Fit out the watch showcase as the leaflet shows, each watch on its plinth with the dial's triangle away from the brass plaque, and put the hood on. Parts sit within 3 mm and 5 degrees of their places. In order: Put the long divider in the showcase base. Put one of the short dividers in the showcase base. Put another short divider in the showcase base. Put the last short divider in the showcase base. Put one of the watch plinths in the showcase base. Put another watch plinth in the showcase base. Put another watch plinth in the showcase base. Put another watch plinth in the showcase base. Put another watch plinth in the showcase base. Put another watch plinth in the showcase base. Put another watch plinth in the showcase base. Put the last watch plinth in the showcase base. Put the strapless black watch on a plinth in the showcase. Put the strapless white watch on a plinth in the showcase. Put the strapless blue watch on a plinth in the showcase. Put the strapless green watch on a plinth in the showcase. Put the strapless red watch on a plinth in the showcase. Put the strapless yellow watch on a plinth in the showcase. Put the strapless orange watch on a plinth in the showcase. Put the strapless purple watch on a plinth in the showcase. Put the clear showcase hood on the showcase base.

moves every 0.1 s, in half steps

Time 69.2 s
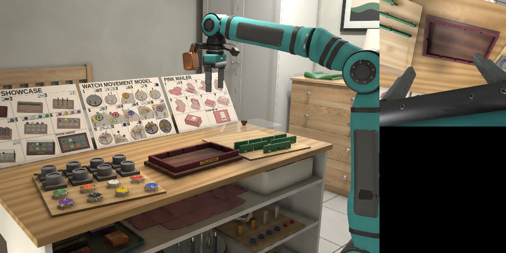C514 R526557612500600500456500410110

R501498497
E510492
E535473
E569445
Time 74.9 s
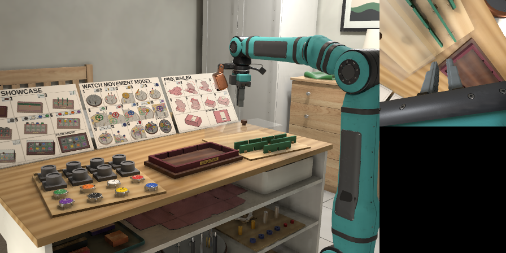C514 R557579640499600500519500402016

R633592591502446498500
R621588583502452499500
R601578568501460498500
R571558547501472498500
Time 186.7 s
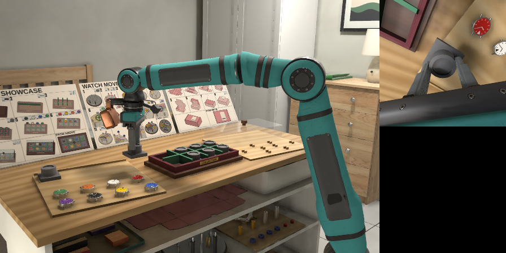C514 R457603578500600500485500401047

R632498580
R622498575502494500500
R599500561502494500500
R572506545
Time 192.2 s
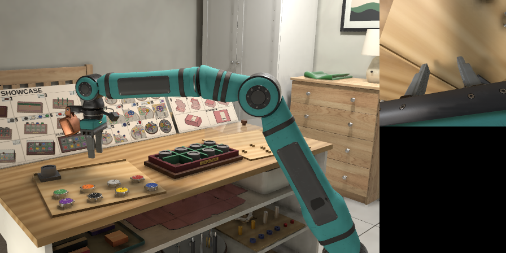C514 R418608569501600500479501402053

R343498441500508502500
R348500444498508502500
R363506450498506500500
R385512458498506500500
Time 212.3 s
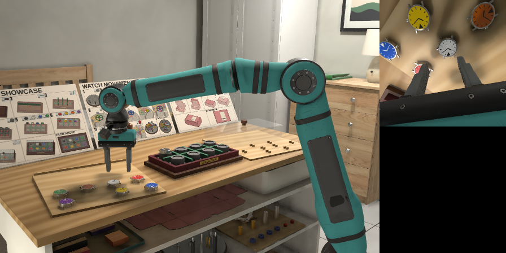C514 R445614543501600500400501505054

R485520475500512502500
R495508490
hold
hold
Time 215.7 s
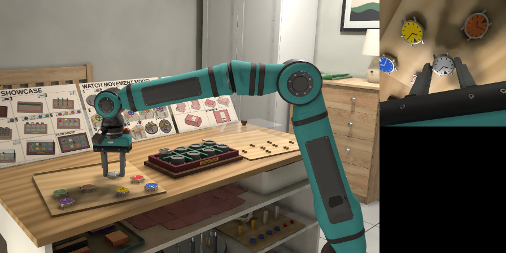C514 R443613541500600500400500509043

R547426556500480500500
R568452581500472500500
R587476604500466500500
R598490618500460500500
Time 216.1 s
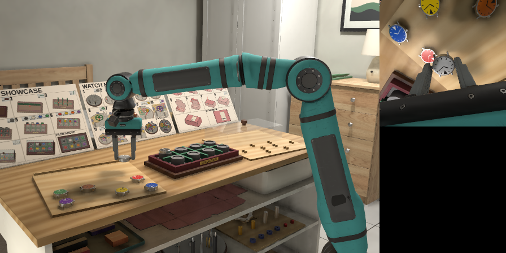C514 R452604552500600500400500495043

R602496623502458500500
R606496626502456500500
R607498625502456500500
R606498627502456500500
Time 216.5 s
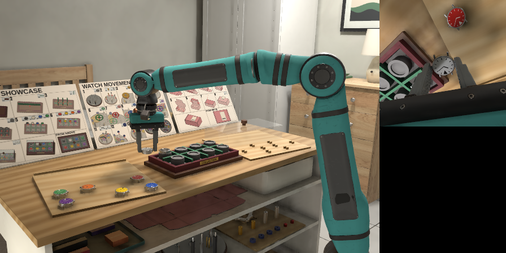C514 R466604569500600500403500474043

R604496625502456501500
R605498626502458501500
R599498618502460501500
R589502607501464498500
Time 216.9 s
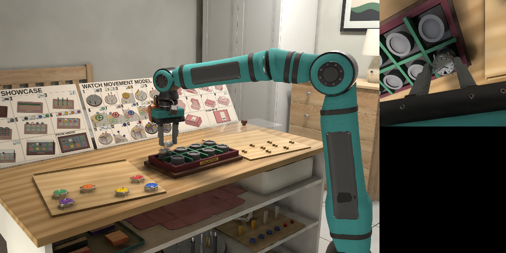C514 R483604590499600500413499451043

R571508584501470498500
R549518556501480498500
R529522531503488500500
R513520513
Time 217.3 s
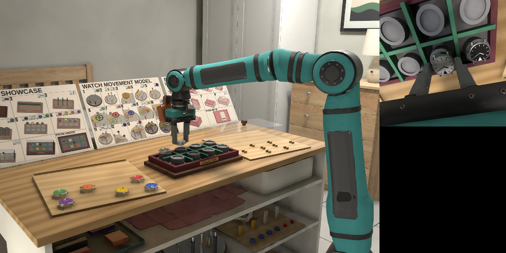C514 R494607604500600500422500438043

R506512505
R502506501
hold
hold
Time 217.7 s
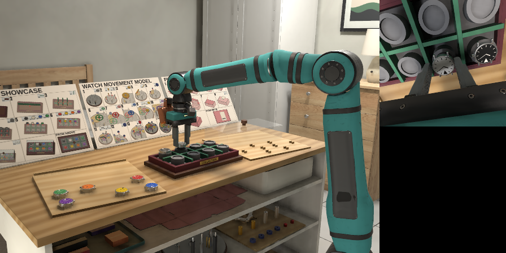C514 R495609605500600501422500437043

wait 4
R501498496
hold
hold
hold
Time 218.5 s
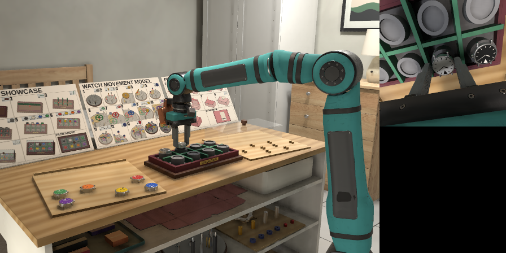C514 R495609604500600500422500437043

hold
R501498498498500499500
R503502497
R503508497
R501512498
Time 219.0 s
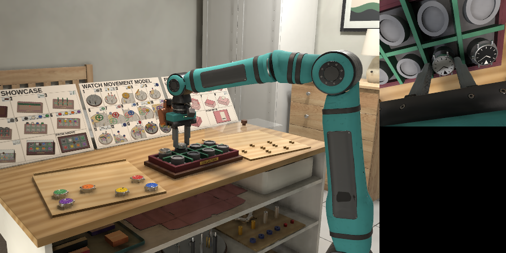C514 R495610604501600500422500437043

R501510498
R501508498
hold
hold
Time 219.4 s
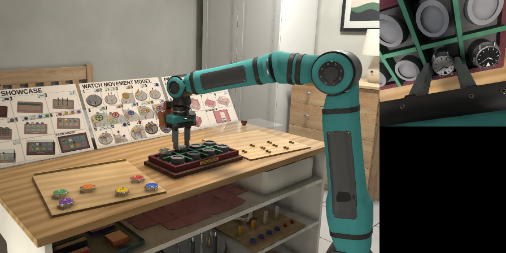C514 R495611604501600500422500437043

hold
R501498498500500500514
R501498498500500500511
hold
hold
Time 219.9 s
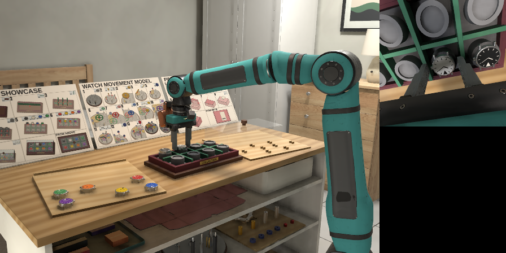C514 R495611604501600500422500437054

R501494498
R501484498
R500472497
R500462497500498503500
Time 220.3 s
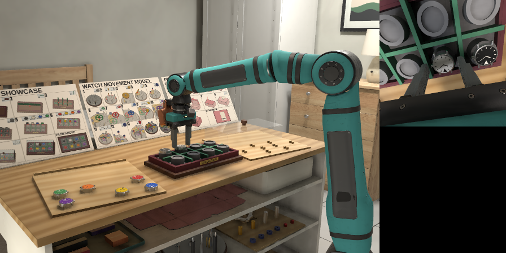C514 R495609604501600500422500437054

R499466489500490503500
R495476478502476501500
R488488459500456500500
R481494437500436500500
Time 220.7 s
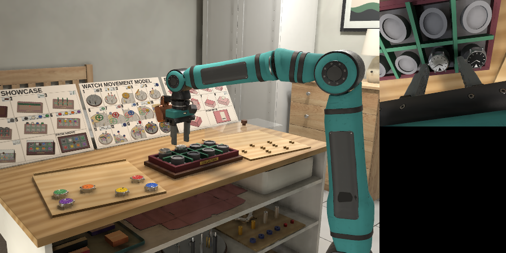C514 R494606600500600500433500426054

R475498421500420500500
R472496409500408500500
R472498404500404500500
R472498403498402501500
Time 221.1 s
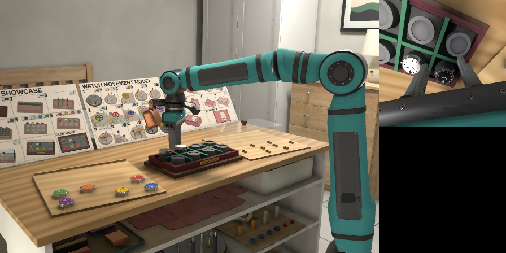C514 R489605586500600501478501403054

R473498404499400502500
R471498403498400502500
R471498404500400502500
R470498403500400500500
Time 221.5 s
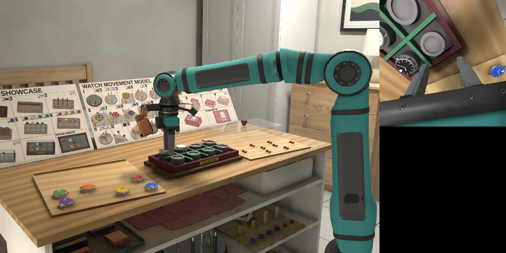C514 R484605570500600501534501406054

R471498405500400500500
R472498405498402499500
R470498404497402501500
R472500403499402502500
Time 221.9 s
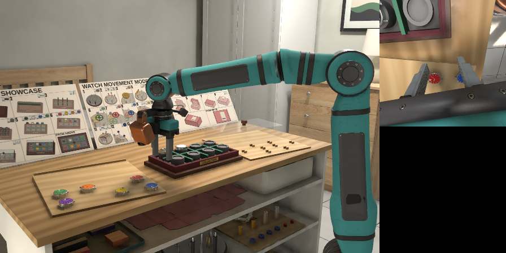C514 R480605557500600500574500433054

R472508404499402501500
R472524405498402501500
R473540413498408501500
R477554423498420501500
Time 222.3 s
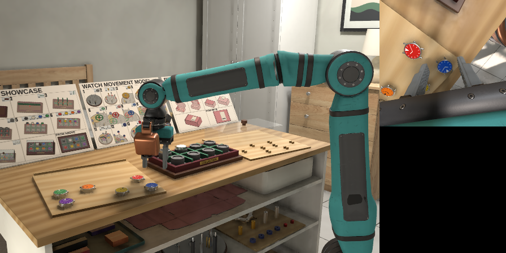C514 R475609541499600500598501482054

R483552442500440500500
R492538462500462500500
R496522480500480500500
hold
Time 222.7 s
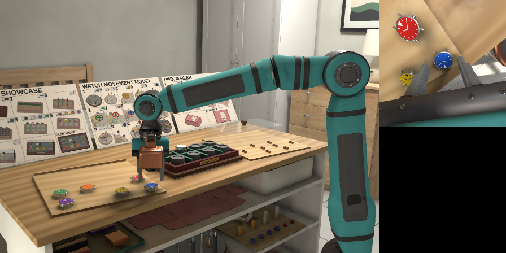C514 R472616533500600500599500511054

hold
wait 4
R504498502
hold
hold
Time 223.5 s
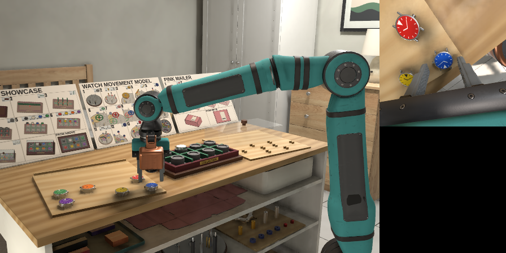C514 R472617533500600500599500511054

hold
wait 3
R502502500
R502508500
R502520500
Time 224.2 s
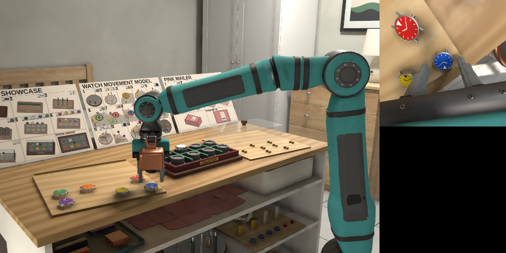C514 R472617533500600500599500511054

R502526502
R502526502
R502518500
R502510500
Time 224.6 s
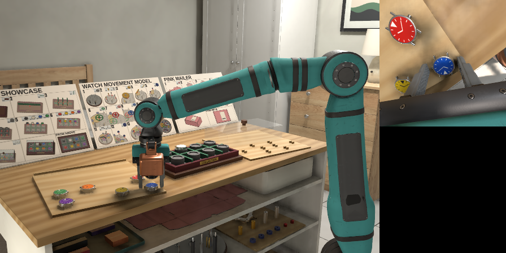C514 R472622533500600500599500511054

hold
hold
hold
hold
R502496500500498500486
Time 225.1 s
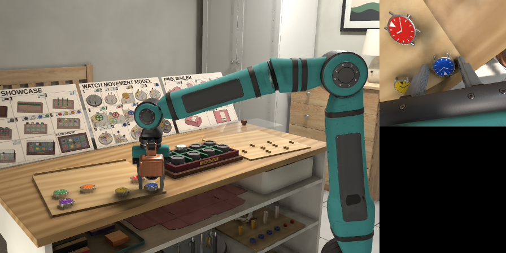C514 R472622533500600500599500511054

hold
hold
hold
R502492500
R502482500
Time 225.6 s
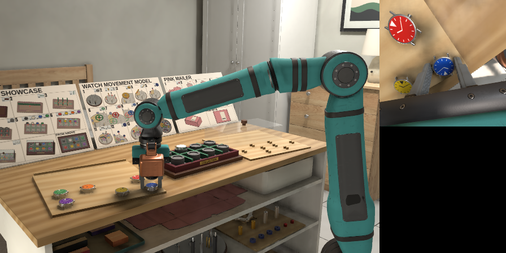C514 R472622533500600500599500512043

R504458502500502500500
R505428507500506500500
R512410520500518500500
R520408538500536500500
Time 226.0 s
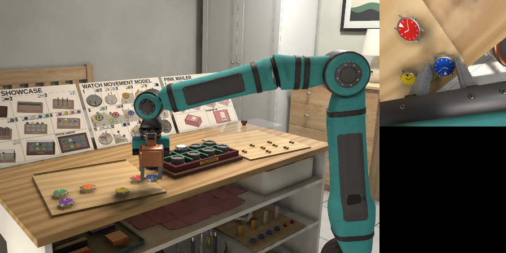C514 R473615534500600500599500510043

R531428563500558500500
R541454585500576500500
R547478604500590500500
R553492611500598500500
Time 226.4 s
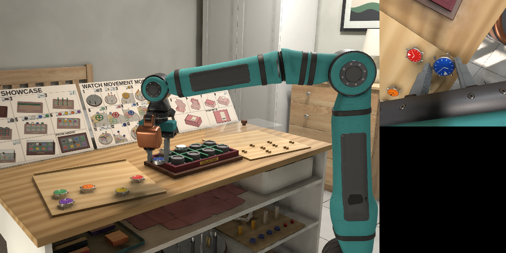C514 R477604544500600499598500478043

R553496614500602500500
R555498613502604499500
R556498614502604499500
R554498615501602499500
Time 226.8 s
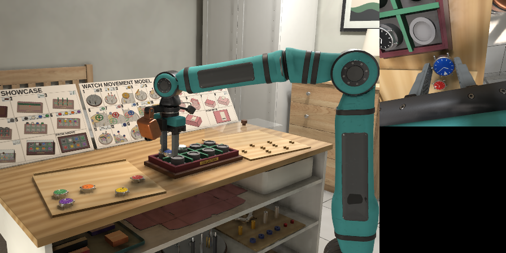C514 R486604565500600499564500423043

R555498616501602498500
R554498615503602499500
R553498614503604499500
R555498614502602499500
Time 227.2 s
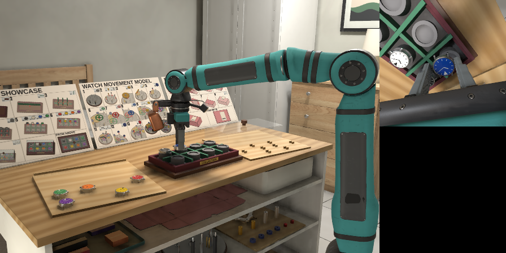C514 R495604584500600499511499401043

R554498615502602498500
R554498614502602498500
R553498610502600500500
R550500603502594499500
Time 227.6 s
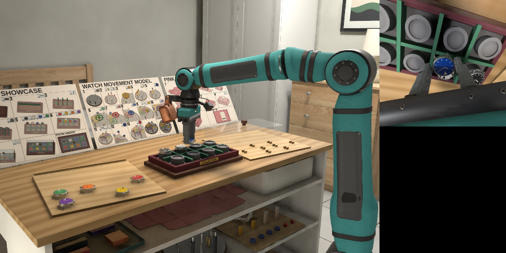C514 R503604602500600499455499411043

R542506586502580499500
R530518564502560499500
R519524539502538499500
R510524521
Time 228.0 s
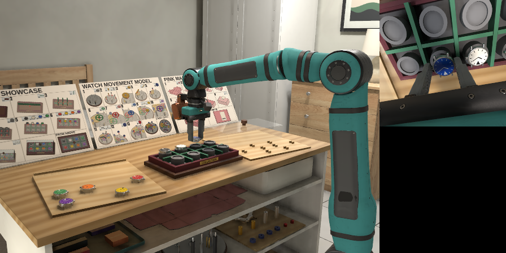C514 R509606614500600500426500433043

R505514507
hold
hold
hold
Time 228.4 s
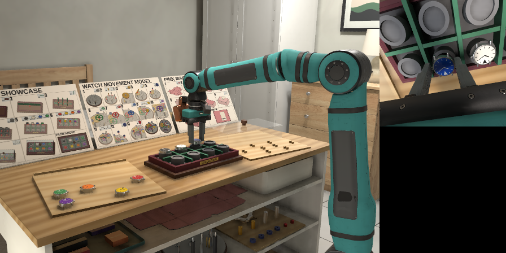C514 R510609616500600500422500437043

R501498498
hold
hold
R501498496
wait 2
R501500496
R499504494
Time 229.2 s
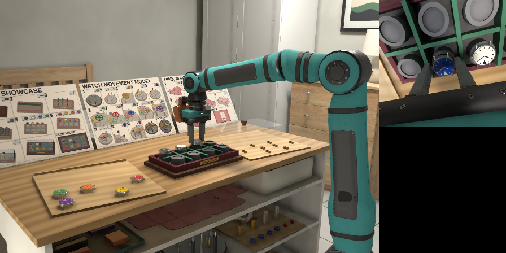C514 R509609615500600500423500437043

R499508494503500500500
R500512497
R501510498
R501508498500500500500
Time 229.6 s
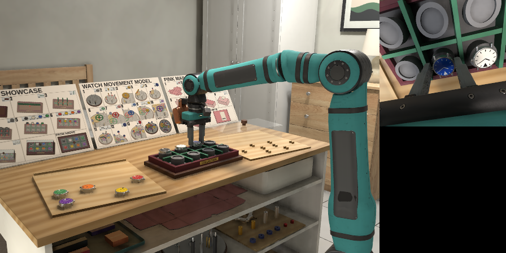C514 R509611615501600501423501437043

hold
hold
R501500498500500500514
R501500498500500500511
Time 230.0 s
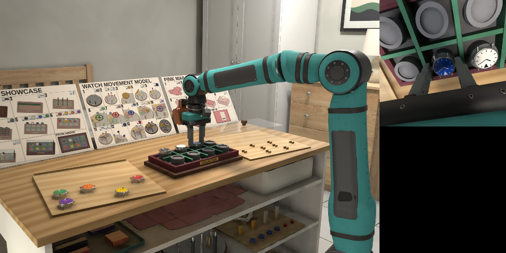C514 R509611615501600501423501437053

hold
hold
R501496498
R501488498
R500478497499500502500
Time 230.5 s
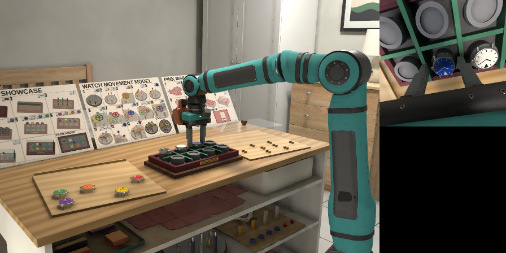C514 R509611615501600501423501437054

R498466496
R494462492
R478470477500502500500
R457482457
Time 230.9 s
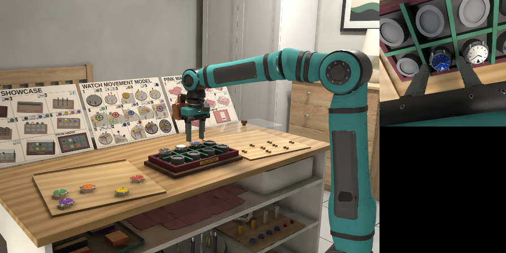C514 R507606613500600500422500437054

R429492432500504500500
R408496411500504500500
R390498394500506500500
R382498387499506502500
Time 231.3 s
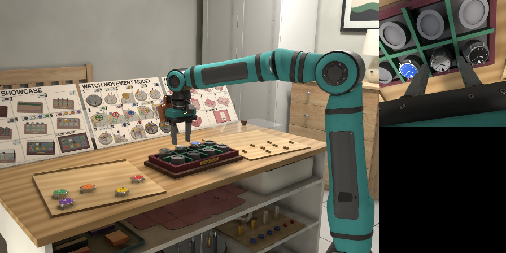C514 R492605599500600501421501439054

R378498386499506502500
R380498384499506502500
R378498382499506502500
R377500383499506502500
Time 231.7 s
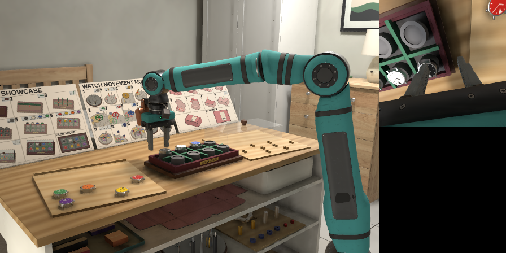C514 R472605581500600501419501442054

R376498384499506502500
R378500385497506500500
R378498384497506501500
R377498385499506502500
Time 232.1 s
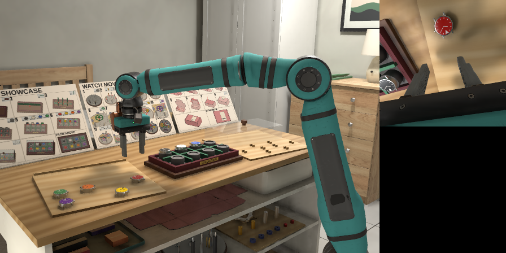C514 R452606562500600500417500445054

R378498385500506500500
R377498386500506500500
R377500385
R378502385499506502500
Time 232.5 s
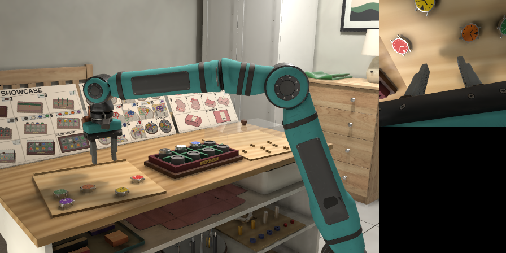C514 R432606543501600501415501447054

R379514387
R382528390499506502500
R395546402
R412556417497504501500
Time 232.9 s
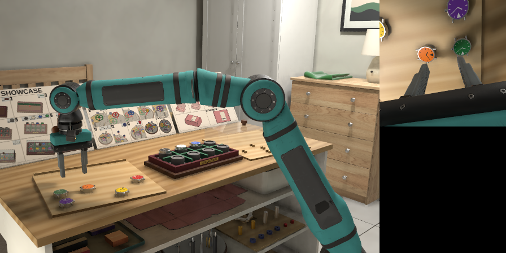C514 R413611526501600501414501450054

R441548442
R464534466
R486516485499502502500
hold
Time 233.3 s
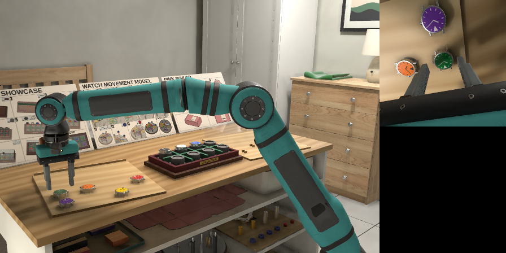C514 R406617520500600500413500451054

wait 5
R503496502
hold
hold
R503496502
hold
R503500504
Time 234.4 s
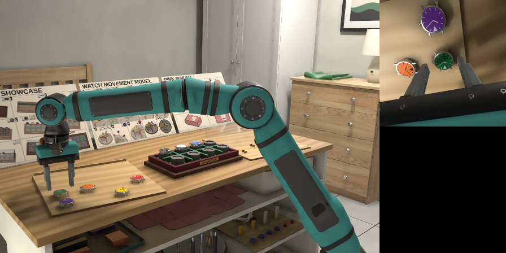C514 R406617520500600500413500451054

R503508504
R503518504
R503526502
R503524502
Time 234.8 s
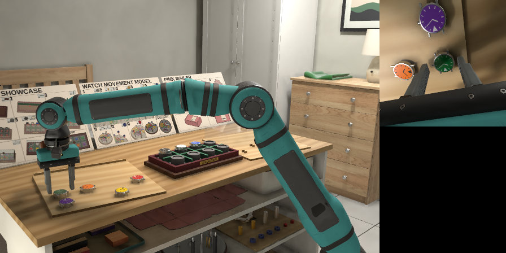C514 R407620520500600500413500451054

R503516502
hold
hold
hold
hold
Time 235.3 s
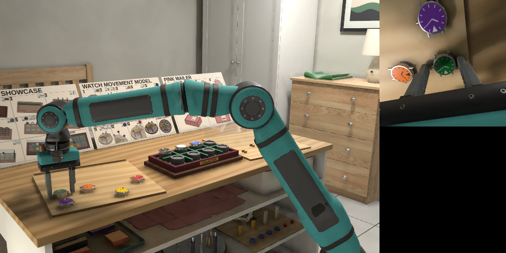C514 R407622520500600500413500451054

R503498499500500500486
hold
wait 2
R502492501
R502482501
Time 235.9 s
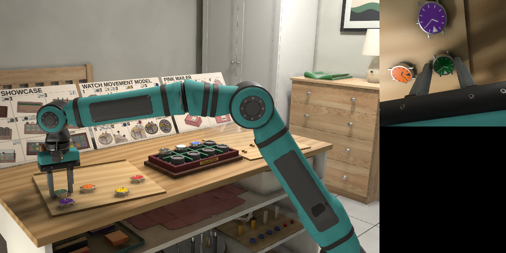C514 R407622520500600500413500451043

R503456502
R507424504
R519406515
R537406532500498500500
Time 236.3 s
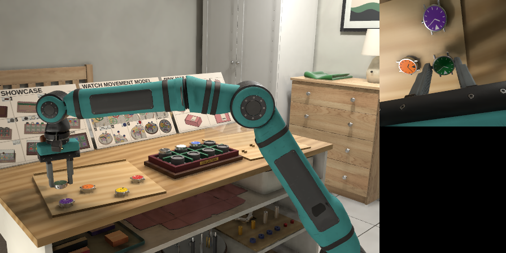C514 R407613521500600500413500451043

R563428556
R590454581500496500500
R609478599500496500500
R622490609500494500500
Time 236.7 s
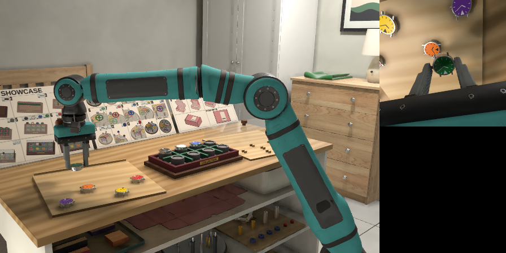C514 R419604532500600500414500449043

R626496613500494500500
R627496615500494500500
R627496615
R627496614500496500500
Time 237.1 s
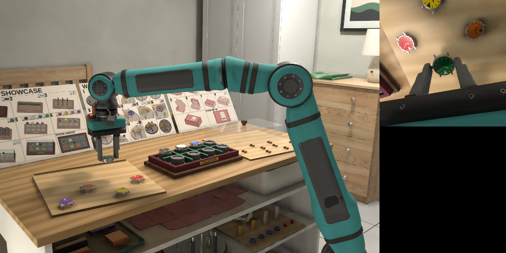C514 R439604550500600500415500447043

R628496616503494499500
R628496616503494499500
R628496616503494499500
R628496615500496500500
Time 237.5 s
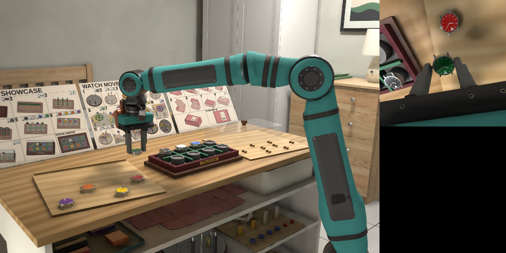C514 R460604569500600500417500444043

R628496615500494500500
R627496615
R628498615501494498500
R628498614
